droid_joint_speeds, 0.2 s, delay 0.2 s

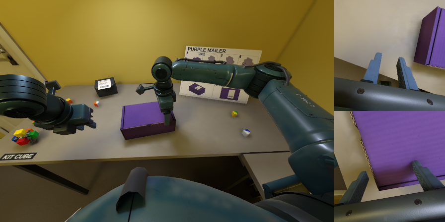R joints 89 28 -87 99 89 -94 -20, 451 -83 92, 1 -2 -100, 100 1 1, 84. L joints 126 55 -121 133 79 -70 78, 413 203 136, 42 0 -91, 0 -100 0, 30. Torso joints 292. Base. Head -13 43. Camera 110 -18 444, 71 -16 -69, -22 -98 0

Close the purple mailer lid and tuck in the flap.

[0.01, 0.00, -0.02, -0.01, 0.01, 0.01, -0.01, 0.24, 0.00, 0.00, 0.00, 0.00, 0.00, 0.00, 0.00, 0.73, 0.000, 0.000, 0.000, 0.00, 0.00, 0.00]
